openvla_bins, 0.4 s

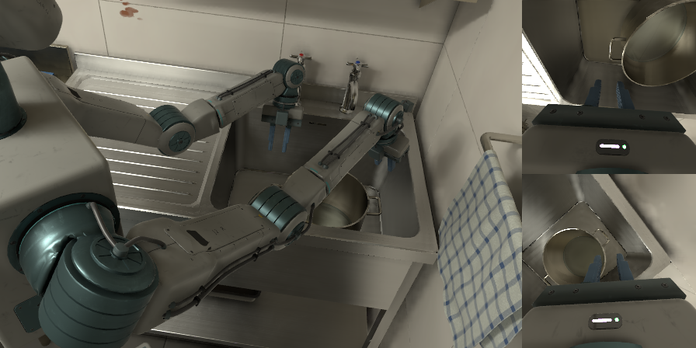R 320 -29 1187, 24 52 82, 74 45 -50, 28. L 47 -78 1308, -13 91 39, 99 14 -1, 28. Camera 1197, 7 -72 -69

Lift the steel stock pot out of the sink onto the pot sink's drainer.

125 147 147 128 128 128 65 126 147 147 128 128 128 65
